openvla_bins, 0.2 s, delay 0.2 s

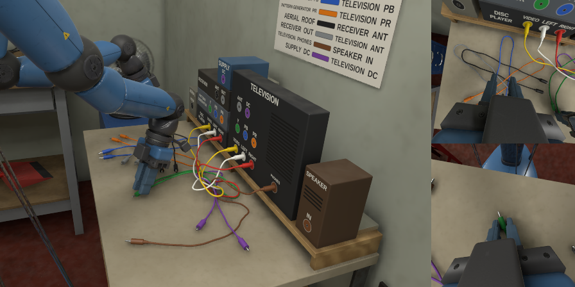R -192 115 930, -33 93 13, -69 -34 64, 18. L -185 -99 1135, 35 77 54, 38 41 -83, 27. Base. Camera 1308, 5 -90 -43

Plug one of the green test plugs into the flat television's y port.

128 128 128 129 128 128 0 128 128 128 128 128 128 74 128 128 128
